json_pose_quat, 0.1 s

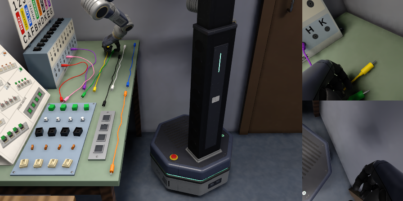R 72 -241 694, -50 0 -86, 86 0 -50, 9, tips 18 30 107, 18 65 108, 6 43 74, -10 40 66, -21 39 60. L 366 324 789, 17 -15 -97, -65 -76 0, 10, tips 17 -29 106, 18 -65 108, 6 -43 74, -10 -40 66, -21 -39 60. Base. Camera -1093 826 1531, 73 -37 -58, -47 -88 -4
{"right": {"position": [0.072, -0.241, 0.694], "rotation": [0.184, -0.683, -0.683, 0.184], "gripper": 0.009, "thumb": [0.018, 0.030, 0.107], "index": [0.018, 0.065, 0.108], "middle": [0.006, 0.043, 0.074], "ring": [-0.010, 0.040, 0.066], "little": [-0.021, 0.039, 0.060]}, "left": {"position": [0.366, 0.324, 0.789], "rotation": [0.039, 0.933, -0.342, 0.108], "gripper": 0.010, "thumb": [0.017, -0.029, 0.106], "index": [0.018, -0.065, 0.108], "middle": [0.006, -0.043, 0.074], "ring": [-0.010, -0.040, 0.066], "little": [-0.021, -0.039, 0.060]}, "base": [0.000, 0.000, 0.000]}

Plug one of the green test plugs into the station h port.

{"right": {"thumb": [0.017, 0.029, 0.106], "little": [-0.021, 0.039, 0.059]}, "left": {"position": [0.368, 0.322, 0.778], "rotation": [0.039, 0.931, -0.345, 0.107], "index": [0.018, -0.064, 0.107]}}
